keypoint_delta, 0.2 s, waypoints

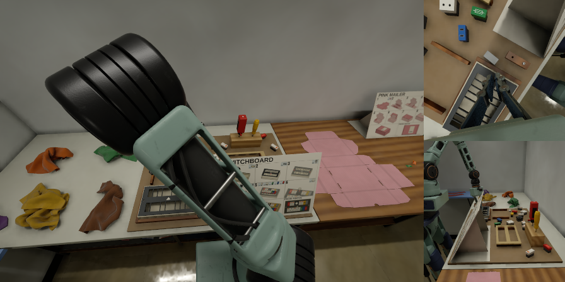R -89 683 326, 13 98 14, 75 0 -66, 7. Base. Camera 780, 0 73 69, 100 0 0

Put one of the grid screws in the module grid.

R502502500502500498496500504 B500500500
